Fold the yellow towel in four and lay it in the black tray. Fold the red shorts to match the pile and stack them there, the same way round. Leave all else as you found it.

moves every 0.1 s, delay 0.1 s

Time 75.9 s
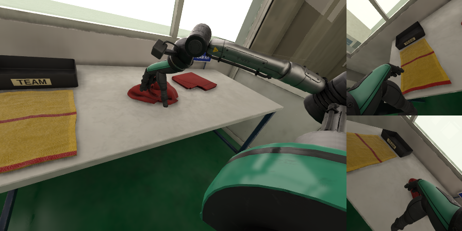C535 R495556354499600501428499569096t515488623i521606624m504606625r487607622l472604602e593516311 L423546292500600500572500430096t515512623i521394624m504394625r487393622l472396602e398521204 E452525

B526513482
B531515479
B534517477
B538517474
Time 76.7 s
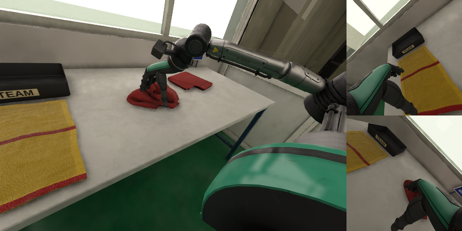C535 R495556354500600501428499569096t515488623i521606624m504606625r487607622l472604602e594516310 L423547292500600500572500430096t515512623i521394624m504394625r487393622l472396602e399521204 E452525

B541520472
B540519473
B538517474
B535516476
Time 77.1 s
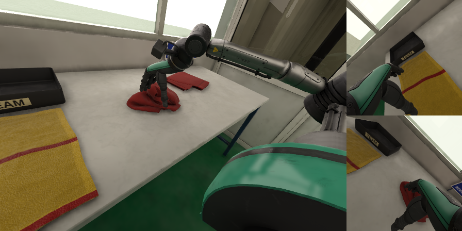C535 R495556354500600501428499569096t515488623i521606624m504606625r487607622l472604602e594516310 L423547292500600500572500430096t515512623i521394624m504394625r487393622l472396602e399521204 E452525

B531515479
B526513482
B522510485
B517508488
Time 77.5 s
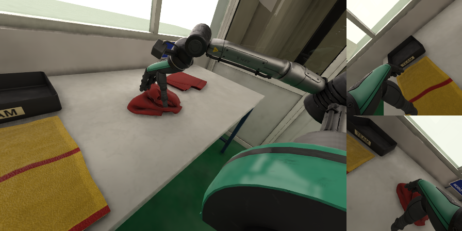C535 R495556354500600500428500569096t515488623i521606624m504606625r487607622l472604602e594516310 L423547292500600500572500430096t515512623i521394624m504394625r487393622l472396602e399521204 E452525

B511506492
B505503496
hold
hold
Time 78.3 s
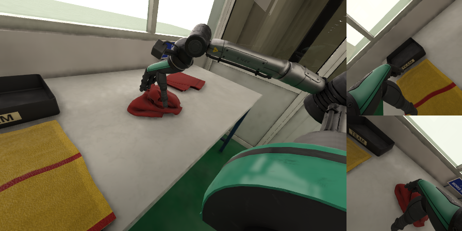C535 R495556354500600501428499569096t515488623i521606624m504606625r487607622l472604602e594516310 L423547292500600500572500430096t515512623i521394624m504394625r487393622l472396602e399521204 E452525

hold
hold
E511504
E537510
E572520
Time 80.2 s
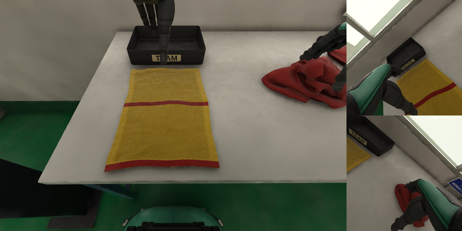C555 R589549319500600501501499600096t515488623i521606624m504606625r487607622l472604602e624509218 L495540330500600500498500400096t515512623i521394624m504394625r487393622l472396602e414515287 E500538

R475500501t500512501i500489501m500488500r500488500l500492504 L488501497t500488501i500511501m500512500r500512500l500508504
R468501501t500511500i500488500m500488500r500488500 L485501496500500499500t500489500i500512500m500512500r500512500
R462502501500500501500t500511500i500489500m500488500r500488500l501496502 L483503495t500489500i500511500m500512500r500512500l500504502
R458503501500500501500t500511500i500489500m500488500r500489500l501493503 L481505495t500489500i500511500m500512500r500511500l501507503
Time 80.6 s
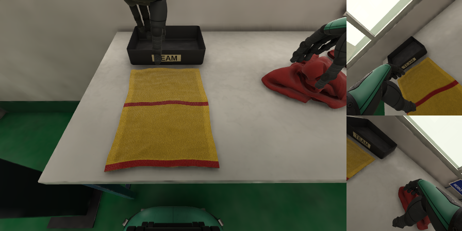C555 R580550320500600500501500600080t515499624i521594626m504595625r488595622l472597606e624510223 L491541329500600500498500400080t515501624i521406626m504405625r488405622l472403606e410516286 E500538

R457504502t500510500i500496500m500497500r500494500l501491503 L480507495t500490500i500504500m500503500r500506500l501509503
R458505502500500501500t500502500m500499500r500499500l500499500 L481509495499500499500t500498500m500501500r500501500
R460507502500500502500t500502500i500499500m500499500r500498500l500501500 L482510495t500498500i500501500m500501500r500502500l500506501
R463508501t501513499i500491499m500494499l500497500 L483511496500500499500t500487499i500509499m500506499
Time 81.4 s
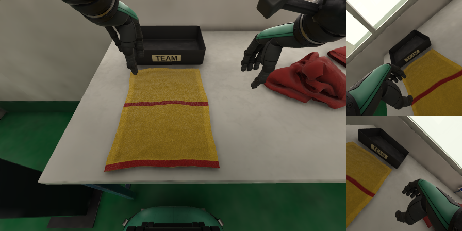C555 R548555322498600500501500600053t515514624i521582625m504583625r488583622l473586609e609485240 L476548326502600500499500400053t515486624i521418625m504417625r488416622l473415609e396522277 E500538

R473512501e489500523 L487517496
R475513501e492505524 L488518496e488505488
R477514500e493507524 L489519497499499499500
R479513500500500501500e494509523 L490518497
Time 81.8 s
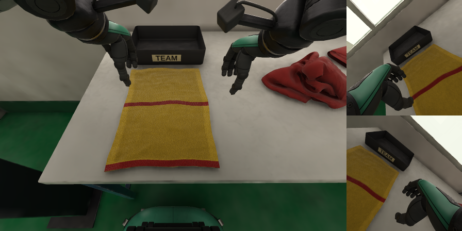C555 R536561322497600500501500600056t515511624i521583625m504582625r488583622l473586609e602484251 L471556324503600500499500400057t515489624i521417625m504417625r488416622l473415609e389526271 E500538

R481514500e495510522 L490520496500500499500
R482516501e495512522 L491521496
R484520501501500501500e495514522 L492525497
R486524501e496518523 L493529497
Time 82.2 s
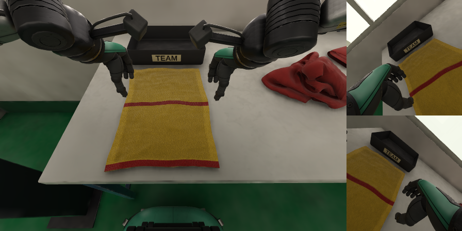C555 R529566322496600500501500600057t515511624i521583625m504582625r488583622l473586609e600487259 L467564323504600500499500400057t515489624i521417625m504417625r488416622l473415609e386529267 E500538

R489526500500500501500m500501500e498520521 L494531497500500499500
R492525500e499522519 L496529497
R494520500500500501500e501519514 L497523498
R496514500e501515510 L498516499
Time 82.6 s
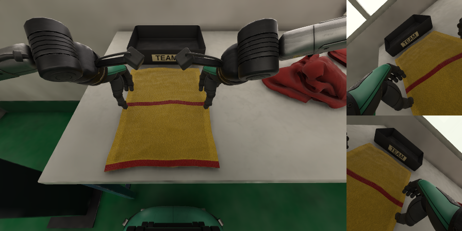C555 R524576323495600500501500600057t515511624i521583625m504583625r488583622l473586609e599495267 L465575322505600500499500400057t515489624i521417625m504417625r488416622l473415609e383533264 E500538

L499508499
R500502499
hold
hold
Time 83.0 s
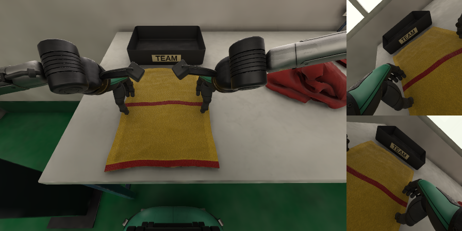C555 R523580323495600500501500600057t515511624i521583625m504583625r488583622l473586609e599499270 L464580322505600500499500400057t515489624i521417625m504417625r488416622l473415609e383534263 E500538

R500503500 L500503500
R500507500e502509504 L500506500
R500509499e503514505 L500509500
R500509500e504512504 L500508500
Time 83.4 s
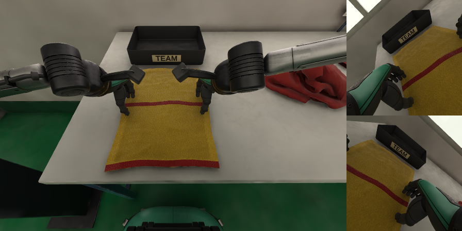C555 R523582323495600500501500600057t515511624i521583625m504583625r488583622l473586609e599500271 L464582322505600500499500400057t515489624i521417625m504417625r488416622l473415609e383535263 E500538

Re501508503 L500506500
R500501500
L500500499
Lm500500501
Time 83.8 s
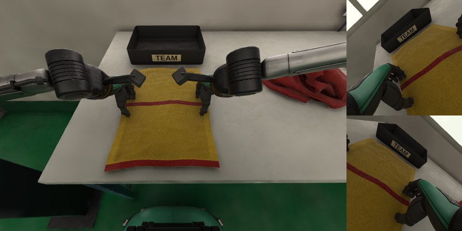C555 R523584323495600500501500600057t515511624i521583625m504583625r488583622l473586609e600503272 L464584322505600500499500400057t515489624i521417625m504417625r488416622l473415609e383536263 E500538

hold
R500502500m500499500 L500501500m500501501
L500502500
R500502500
Rm500500501
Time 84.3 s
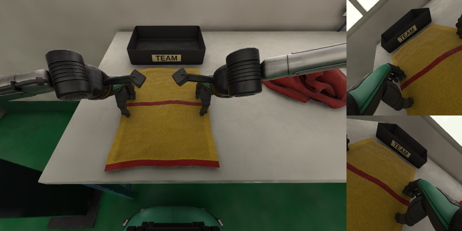C555 R523584323495600500501500600057t515511624i521583625m504583625r488583622l473586609e600504272 L464584322505600501499501400057t515489624i521417625m504417626r488416622l473415609e383536263 E500538

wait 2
Rt500506500i500495500m500495500r500495500l500494500 Lt500495500i500505500m500505500r500505500l500504500
hold
Ri500495500m500495500r500495500l500495500 Lt500495500i500505500m500505500r500505500
Rt500504500i500495500m500495500r500495500l500495500 Lt500495500i500505500m500505500r500505500l500503500
Rt500504500i500495500m500495500r500495500l500494500 Li500505500m500505500r500505500l500503500
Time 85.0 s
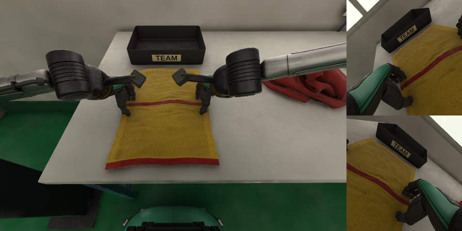C555 R523584323495600501501499600048t515515624i521578625m504579625r488579622l473580609e600504272 L464584322505600501499501400049t515485624i521421625m504421625r488421622l473419610e383536263 E500538

Ri500495500m500495500r500495500 Lt500496500i500505500m500505500r500505500l500504500
Rt500504500i500495500m500495500r500495500l500495500 Lt500496500i500505500m500505500r500505500l500503500
Rt500504500i500495500m500496500r500495500l500495500 Li500505500m500505500r500505500l500503500
Rt500504500i500495500m500496500r500495500l500495500 Lt500496500i500505500m500505500r500505500l500504500
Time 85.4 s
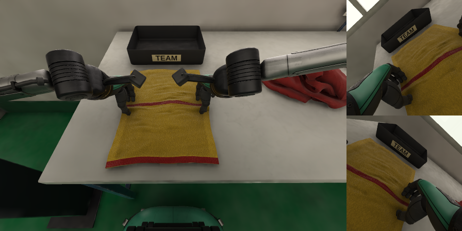C555 R523584323495600501501500600040t515518624i521573625m504574625r488573622l472574609e600504272 L464584322505600500499501400040t515482624i521427625m504426625r488427622l473423610e383536263 E500538

Rt500504500i500495500m500496501r500495500l500495500 Lt500496500i500505500m500505500r500505500
Rt500504500i500495500m500496501r500495500l500495500 Lt500496500i500505500m500505500r500505500l500504500
Rt500505500i500494500m500496500r500495500l500495500 Lt499496500i500505500m500505500r500505500l500504500
Rt500505500i500494500m500495500r500495500l500495500 Lt499496500i500505500m500505500r500505500l500504500
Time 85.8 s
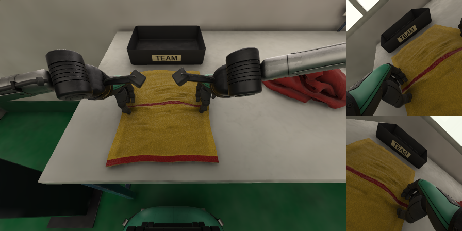C555 R522584323495600500501500600031t515522624i521568626m504569625r488567622l472568609e600504272 L464584322505600500499500400030t516478624i521433625m504432625r488433622l473427610e383536263 E500538

Rt500505500i500494500m500495500r500495500l500495500 Lt500495500i500506500m500504500r500505500l500505500
Rt500505500i500494500r500495500l500495500 Lt500495500i500506500m500505500r500505500l500505500
Rt500505500i500494500m500496501r500495500l500495500 Lt500495500i500506500m500505500r500505500l500506500
Rt500506500i500493500m500496501r500495500l500495500 Lt500494500i500507500m500505500r500505500l500506500
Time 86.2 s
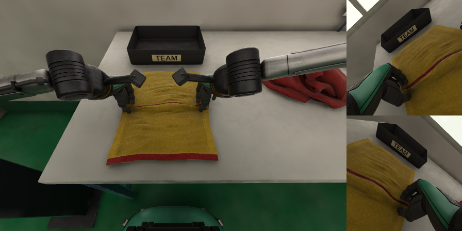C555 R522584323495600500501500600020t515527625i521561626m504563625r488561622l472561609e600504272 L464584322505600500499500400022t515474625i521438626m504437625r488439622l472433610e383536263 E500538

Rt500506500i500493499m500495500r500494500l500495500 Lt500494500i500507500m500505500r500505500l500506500
Rt500506500i500493499m500495500r500494500l501495500 Lt499493499i500508499m500505500r500505500l500506500
Rt499506500i500493499m500495500r500494500l501495500 Lt499493500i500508499m500505500r500505500l500506500
Rt499507499m500496500r500494500l500495500 Lt499494500i500508499m500505500r500505500l500506500
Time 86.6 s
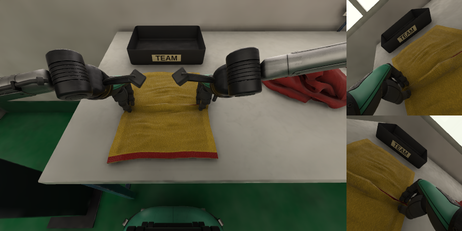C555 R522584323495600500501500600009t516532625i521554626m504557625r488554622l472555609e600504272 L464584322505600500499500400010t516469625i521445626m504443625r488445622l472440610e383536263 E500538

Rt499509499i500493498m500495500r500495500l500495500 Lt499494500i500507498m500505500r500506500l500506500
Rt499504499i500498499m500495500 Lt499496499m500506499l500506500
Rm500495500 Lm500506499l500506499
Ri499498499m500494499 Lm500507499
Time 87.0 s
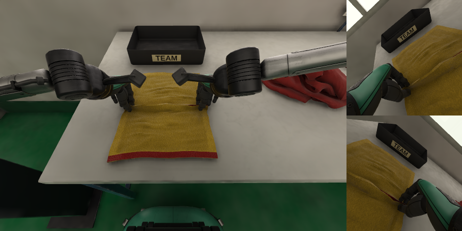C555 R522584323495600500501500600005t516532626i522552626m504553626r487548622l472549609e600504272 L464584322505600500499500400005t515468626i522449626m504447626r488452622l472447610e383536263 E500538

Rt500513496i499494498m500498498 Lt500487496i499505498m500503498
Rt502526491i498488495m500495497 Lt502473491i498511495m500505496
Rt504538484i498481492m500492495 Lt504462483i497518491m501508494
Rt504540481i498479490m501490495 L499502500t504461481i497520490m501509494
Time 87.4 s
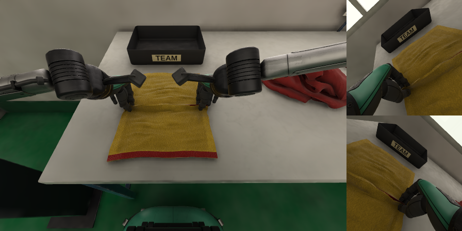C555 R522584323495600500501500600004t515533625i521553626m504552625r487548622l472549609e600504272 L464584322505600500499500400002t515466625i522449626m504449626r488453622l472451609e383536263 E500538

Lm501510495
Rt505539481 Lt504464482
hold
hold
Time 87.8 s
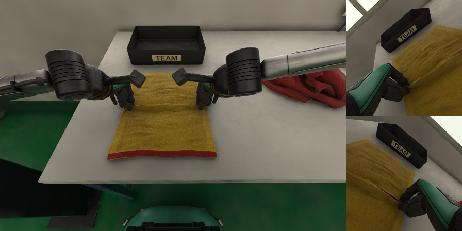C555 R522584323495600500501500600002t516535625i521553626m506552626r487548622l472549609e600504272 L464584322505600500499500400000t516463624i522449626m505449625r488453622l472451609e383536263 E500538

R501503500
hold
hold
hold
hold
hold
hold
L500503500
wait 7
R500500500 L500500500
R500496499 L500496500
R500491499 L500490500
R501485499 L500485500
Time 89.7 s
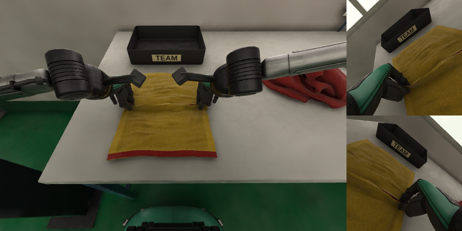C555 R522583323495600500501500600002t516535625i521553626m506552626r487548622l472549609e600503271 L464583321505600500499500400000t516463624i522449626m505449625r488453622l472451609e383536263 E500538

R501480498 L500480499
R500478498 L500479499
R500478498 L500477499
R500478498 L500478500
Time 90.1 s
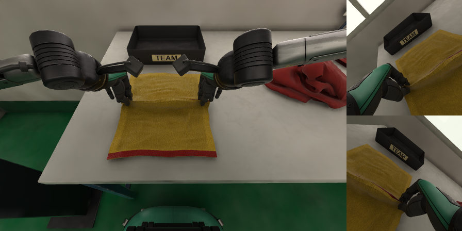C555 R523576322495600500501500600002t516535625i521553626m506552626r487548622l472549609e601500269 L464576321505600500499500400000t516463624i522449626m505449625r488453622l472451609e383533263 E500538

R500480498 L500480499
R500482499 L500482499
R500487499e502499497 L500487499
R500490499 L500491500
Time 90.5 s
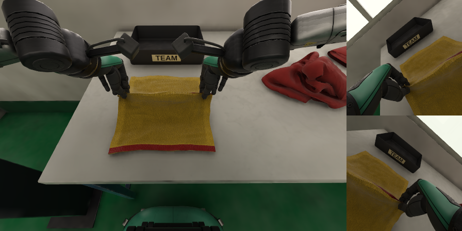C555 R523568321495600500501500600002t516535625i521553626m506552626r488548622l472549609e602497266 L464568321505600500499500400000t516463624i522449626m505449625r488453622l472451609e383531263 E500538

L500495500
hold
hold
hold
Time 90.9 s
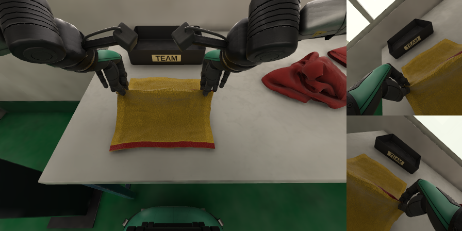C555 R523566321495600500501500600002t516535625i521553626m506552626r488548622l472549609e603497265 L464566321505600500499500400000t516463624i522449626m505449625r488453622l472451609e383530264 E500538

R500497499 L500497499
R500493498 L500493499
R501488497 L499488498
R501485495 L499485496
R500481494 L500481495e499491499
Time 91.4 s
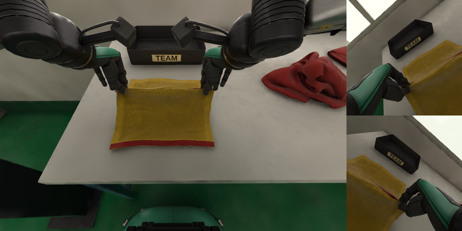C555 R523563320495600500501500600002t516535625i521553626m506552626r488548622l472549609e603496264 L464563320505600500499500400000t516463624i522449626m505449625r488453622l472451609e383529264 E500538

R500479493 L500479494e501489500
R501478492 L500479493
R501479492 L500478492
R500479492 L500479492
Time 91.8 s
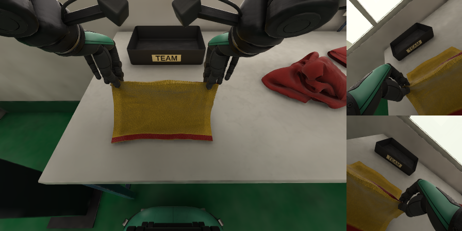C555 R523555318495600500501500600002t516535625i521553626m506552626r488548622l472549609e604494261 L464555318505600500499500400000t516463624i522449626m505449625r488453622l472451609e383526263 E500538

R500479491 L500479492
R500479490e503497493 L500479491
R500479490e503498494 L500479490
R500480489 L500480489
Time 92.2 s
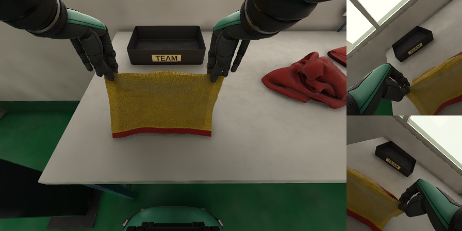C555 R523547314495600500501500600002t516535625i521553626m506552626r488548622l472549609e605492257 L464547315505600500499500400000t516463624i522449626m505449625r488453622l472451609e383523263 E500538

R500481489 L500481489
R500483489 L500482489
R500485490 L500484490
R500488492 L500488492
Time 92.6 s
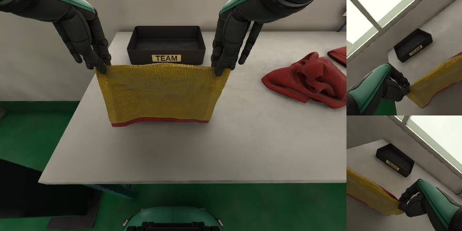C555 R523540310495600500501500600002t516535625i521553626m506552626r488548622l472549609e606490254 L464539310505600500499500400000t516463624i522449626m505449625r488453622l472451609e384520263 E500538

R500492494 L500492494
R500496497 L500496497
hold
hold
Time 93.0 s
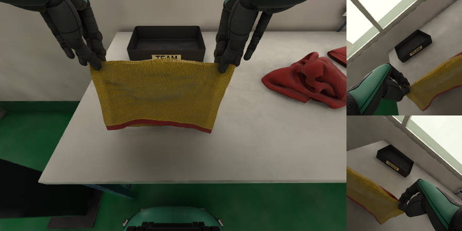C555 R523536307495600500501500600002t516535625i521553626m506552626r488548622l472549609e606489253 L464536308505600500499500400000t516463624i522449626m505449625r488453622l472451609e384519263 E500538

hold
hold
hold
hold
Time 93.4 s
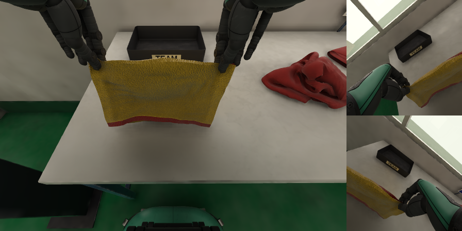C555 R523536307495600500501500600002t516535625i521553626m506552626r488548622l472549609e606489253 L464536308505600500499500400000t516463624i522449626m505449625r488453622l472451609e384519263 E500538

hold
hold
hold
hold
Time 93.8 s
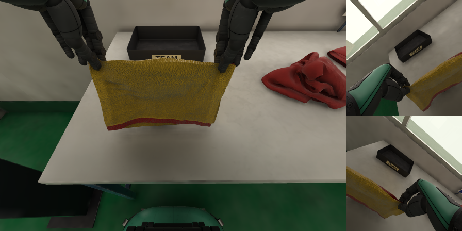C555 R523536307495600500501500600002t516535625i521553626m506552626r488548622l472549609e606489253 L464536308505600500499500400000t516463624i522449626m505449625r488453622l472451609e384519263 E500538

hold
hold
hold
hold
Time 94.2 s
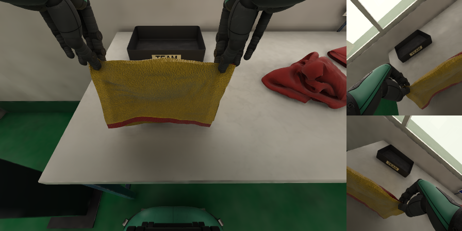C555 R523536307495600500501500600002t516535625i521553626m506552626r488548622l472549609e606489253 L464536308505600500499500400000t516463624i522449626m505449625r488453622l472451609e384519263 E500538

hold
hold
hold
hold
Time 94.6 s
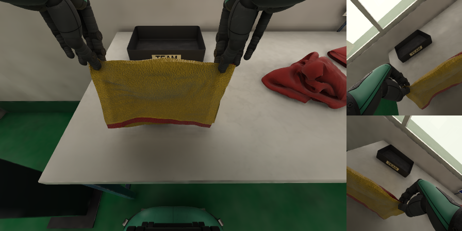C555 R523536307495600500501500600002t516535625i521553626m506552626r488548622l472549609e606489253 L464536308505600500499500400000t516463624i522449626m505449625r488453622l472451609e384519263 E500538

hold
hold
hold
hold
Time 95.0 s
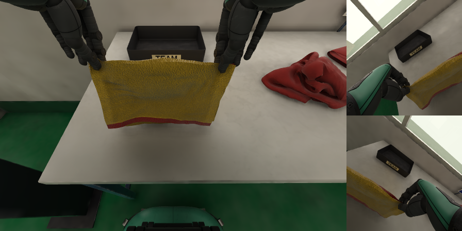C555 R523536307495600500501500600002t516535625i521553626m506552626r488548622l472549609e606489253 L464536308505600500499500400000t516463624i522449626m505449625r488453622l472451609e384519263 E500538

hold
hold
hold
hold
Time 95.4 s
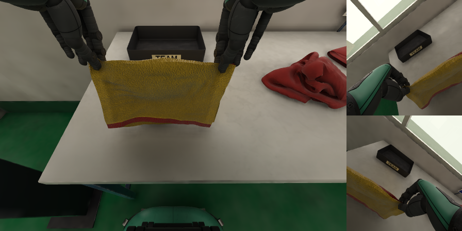C555 R523536307495600500501500600002t516535625i521553626m506552626r488548622l472549609e606489253 L464536308505600500499500400000t516463624i522449626m505449625r488453622l472451609e384519263 E500538

hold
hold
R500502502 L500502501
R501504504 L500504504499500500500
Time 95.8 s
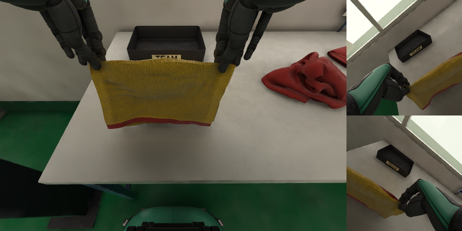C555 R523536307495600500501500600002t516535625i521553626m506552626r488548622l472549609e606489253 L464536308505600500499500400000t516463624i522449626m505449625r488453622l472451609e384519263 E500538

R501508507499500500500 L499508507
R501510509 L499511510
R500513512499500500500 L499513512499500500500
R500513513499500500500 L499513513
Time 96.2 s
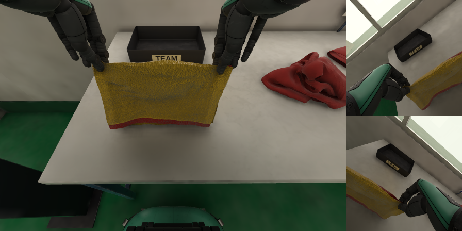C555 R523539310495600499501501600002t516535625i521553626m506552626r488548622l472549609e606490254 L464539310505600499499499400000t516463624i522449626m505449625r488453622l472451609e384520264 E500538

R500513515 L500513515499500500500
R500512516499500500500 L500513516498500500500e501503503
R500512516498500500500e496506511 L500512516e503501504
R501512516 L500512516499500500500
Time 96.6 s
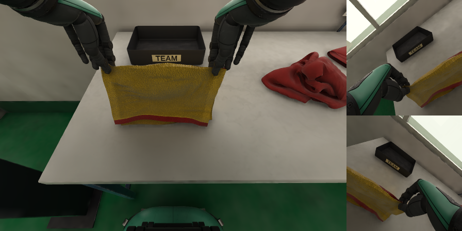C555 R523544316495600498501502600002t516535625i521553626m506552626r488548622l472549609e604491257 L464544316505600497499497400000t516463624i522449626m505449625r488453622l472451609e385522265 E500538

R500512517499500500500 L500512517499500500500
R500510518499500500500 L500511518499499500500
R500511517498500500500 L500511517499499500500
R500511517 L500511517499500500500
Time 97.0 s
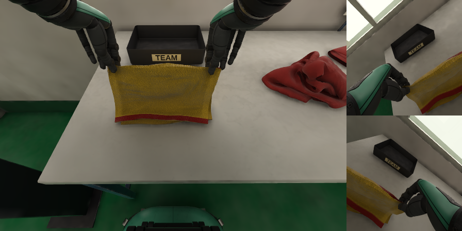C555 R523549323495600495501505600002t516535625i521553626m506552626r488548622l472549609e602492262 L464549323505600495499495400000t516463624i522449626m505449625r488453622l472451609e386523267 E500538

R501511517499500500500 L499511517498500500500
R500511517499500500500 L499511517
R500512516498500500500 L500512516499500500500
R500513516e495508511 L500513516499500500500
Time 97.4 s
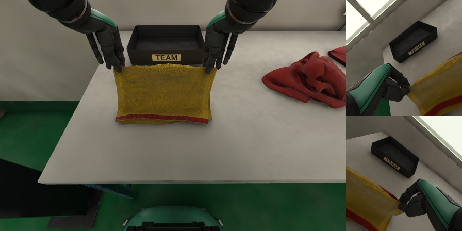C555 R523553330495600493501507600002t516535625i521553626m506552626r488548622l472549609e599493265 L464553330505600492499492400000t516463624i522449626m505449625r488453622l472451609e388525270 E500538

R500513516499500500500 L500513515
R501513516499500500500 L500512516499500500500
R501513515499500500500 L500513515499500500500
R500513515499500500500 L499514515498500500500
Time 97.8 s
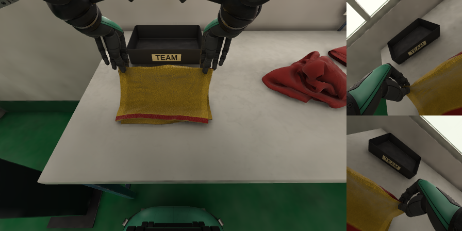C555 R523559336495599490501510600002t516535625i521553626m506552626r488548622l472549609e597496270 L464558337505599491499491400000t516463624i522449626m505449625r488453622l472451609e390527273 E500538

R500513515498500500500 L499514515
R500513515 L499514515499500500500e505501505
R500514514499500500500 L500514514499500500500
R500514514499500500500 L500513514499500500500
